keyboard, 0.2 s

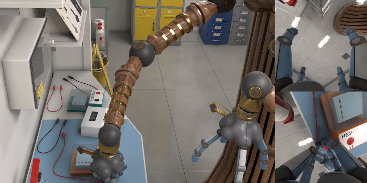R -92 1103 1135, -8 97 23, 88 -4 47, 0, tips 0 35 121, 11 1 179, 0 46 179, -10 1 178. L 317 809 928, -10 99 3, 2 -2 100, 195, tips 0 110 179, 110 0 179, 0 -110 179, -110 0 179. Base. Camera 1127, 2 52 86, 100 -3 0

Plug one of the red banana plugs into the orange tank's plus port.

R> d1 r11 s3 index -2 -2 -1 ring 1 -2 -1
